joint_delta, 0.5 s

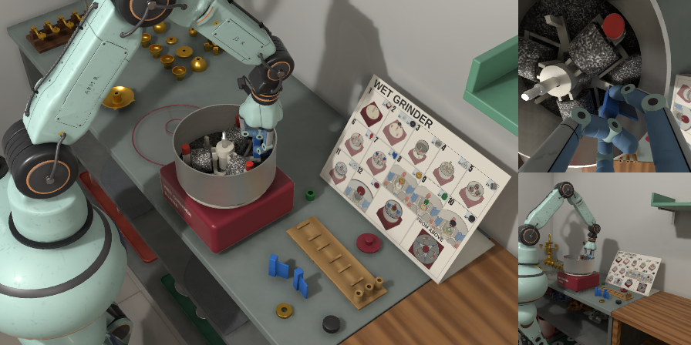R joints 10 28 106 8 48 21, 447 -57 207, -10 11 -99, 80 -59 -15, 23, tips 0 27 99, 20 4 147, -9 6 144. Torso joints 312. Base. Camera -258 -1009 1365, 41 55 -73, 80 -60 0

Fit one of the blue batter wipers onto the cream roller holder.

R473464560436406572485t500501501i496501499m503500499 B500500500
